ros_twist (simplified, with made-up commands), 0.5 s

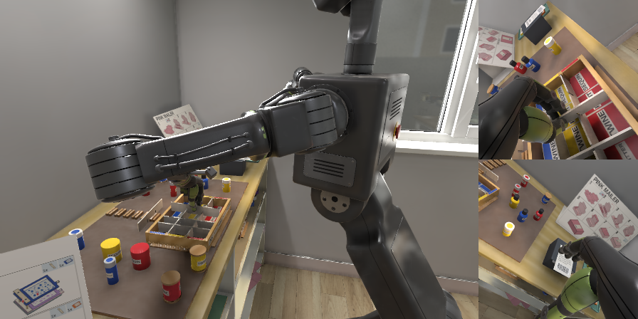R 402 -302 1050, -1 -1 -100, 92 40 -1, 96, tips 15 -12 123, 21 106 124, 4 106 125, -13 107 122, -28 104 102. L 433 129 861, 4 -3 -100, -41 91 -4, 0, tips 15 -41 124, 24 -54 125, 6 -54 125, -10 -43 56, -22 -42 50. Base. Camera -159 684 1301, 56 -76 -33, -80 -60 0

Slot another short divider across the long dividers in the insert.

right_twist: {linear: {x: 0.000, y: 0.000, z: 0.000}, angular: {x: 0.00, y: 0.00, z: 0.00}}
right_gripper: {position: 0.096}
right_thumb: {thumb_x: 0.000, thumb_y: 0.000, thumb_z: 0.000}
right_index: {index_x: 0.000, index_y: 0.000, index_z: 0.000}
right_middle: {middle_x: 0.000, middle_y: 0.000, middle_z: 0.000}
right_ring: {ring_x: 0.000, ring_y: 0.000, ring_z: 0.000}
right_little: {little_x: 0.000, little_y: 0.000, little_z: 0.000}
left_twist: {linear: {x: 0.001, y: 0.001, z: -0.025}, angular: {x: -0.01, y: 0.01, z: 0.00}}
left_gripper: {position: 0.000}
left_thumb: {thumb_x: 0.000, thumb_y: 0.000, thumb_z: 0.000}
left_index: {index_x: 0.000, index_y: 0.000, index_z: 0.000}
left_middle: {middle_x: 0.000, middle_y: 0.000, middle_z: 0.000}
left_ring: {ring_x: 0.000, ring_y: 0.000, ring_z: 0.000}
left_little: {little_x: 0.000, little_y: 0.000, little_z: 0.000}
cmd_vel: {linear: {x: 0.000, y: 0.000}, angular: {z: 0.000}}
